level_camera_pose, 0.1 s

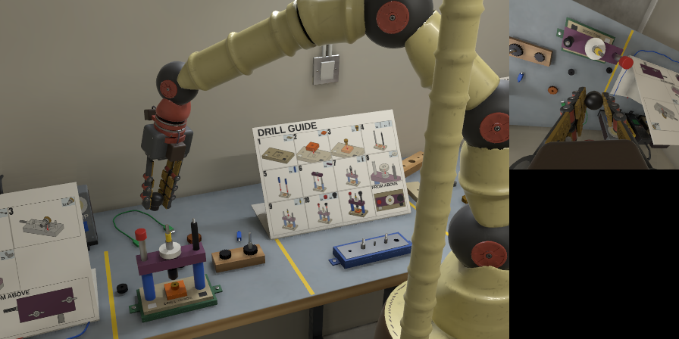R -231 540 964, -28 96 10, -76 -16 -63, 31. Base. Camera 765, -1 44 90, 100 3 0
R442635491472596510424484437031 B500500500

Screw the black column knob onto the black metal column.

R451629486481598506433492426023
